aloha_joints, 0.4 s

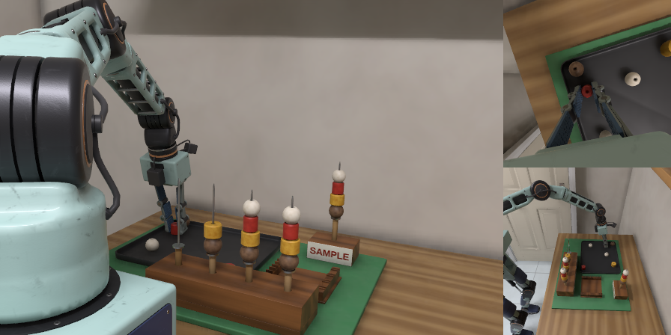R joints -35 72 -24 52 21 46 18, 704 279 863, 26 -1 -97, -2 -100 0, 23. Torso joints 423. Base. Camera -258 -327 1256, 90 39 -22, 40 -92 3
[-0.615, 1.254, -0.419, 0.914, 0.370, 0.800, 0.311, 0.17, 0.423, 0.000, 0.000, 0.000]

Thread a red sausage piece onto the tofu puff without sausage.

[-0.630, 1.126, -0.423, 1.032, 0.354, 0.811, 0.286, 0.15, 0.424, 0.000, 0.000, 0.000]
